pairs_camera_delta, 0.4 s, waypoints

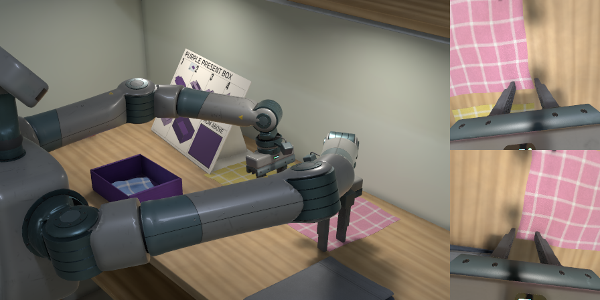R 261 221 1783, -1 87 49, 79 -29 54, 52. L 133 153 1943, 11 93 36, -79 30 -53, 51. Base. Camera 1754, -3 -91 -41

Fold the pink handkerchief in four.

R: position x=+0 y=+2 z=+1 rotation rx=-0.2 ry=+0.1 rz=-0.3 | L: position x=+0 y=+2 z=+1 rotation rx=-0.2 ry=+0.0 rz=+0.1 | base forward=+0 left=+0 turn_left=+0.0
